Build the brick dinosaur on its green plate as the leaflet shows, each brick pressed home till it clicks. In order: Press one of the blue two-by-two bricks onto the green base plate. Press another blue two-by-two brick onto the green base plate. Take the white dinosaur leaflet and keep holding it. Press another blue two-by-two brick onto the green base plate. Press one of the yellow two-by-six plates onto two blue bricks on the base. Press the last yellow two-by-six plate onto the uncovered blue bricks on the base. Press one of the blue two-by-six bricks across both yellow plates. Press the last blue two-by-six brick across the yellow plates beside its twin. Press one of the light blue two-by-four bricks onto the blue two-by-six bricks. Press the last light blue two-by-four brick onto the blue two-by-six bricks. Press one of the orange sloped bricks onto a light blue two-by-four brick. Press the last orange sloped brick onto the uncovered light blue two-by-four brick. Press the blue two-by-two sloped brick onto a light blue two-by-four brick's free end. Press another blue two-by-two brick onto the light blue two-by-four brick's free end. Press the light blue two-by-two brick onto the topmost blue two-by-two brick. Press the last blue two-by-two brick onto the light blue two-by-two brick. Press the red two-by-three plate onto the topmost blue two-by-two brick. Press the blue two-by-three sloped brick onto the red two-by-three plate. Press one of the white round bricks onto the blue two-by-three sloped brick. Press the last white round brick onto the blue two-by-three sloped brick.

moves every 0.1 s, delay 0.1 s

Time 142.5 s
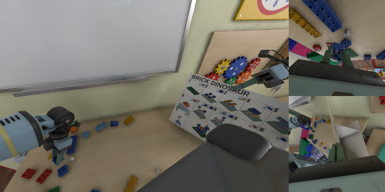C541 R596564333428569510557550566003e640561260 L398626284475585454588500453031e385554242

L502500486500482499500
L502499487500481500500
L501499487499481500500
L502500487499482500500
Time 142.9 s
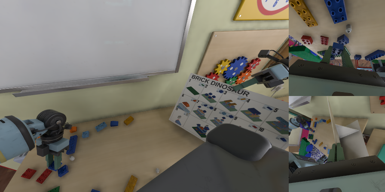C541 R596564333428569510556550566003e640561260 L399626278489585449598500480031e381555237

L502500487500482500500
L502500487500481500500
L502499487500481500500
L502500487500481500500
